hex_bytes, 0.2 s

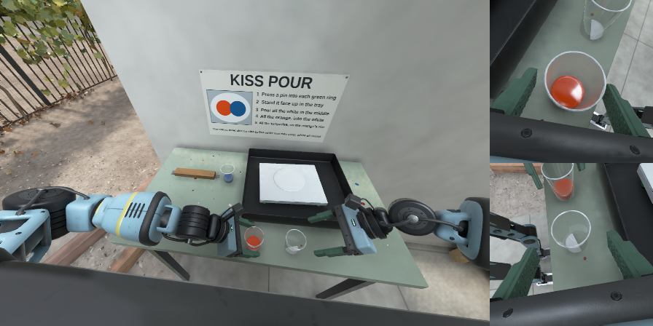R 200 465 188, -71 70 8, 11 -1 99, 82. L 23 526 202, 71 70 9, 13 -1 -99, 79. Base. Head 6 44. Camera 579, 0 69 72, 100 0 0

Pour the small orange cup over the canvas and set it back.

86A7F367880080080041680580486E7FC8098014E5800800800800800
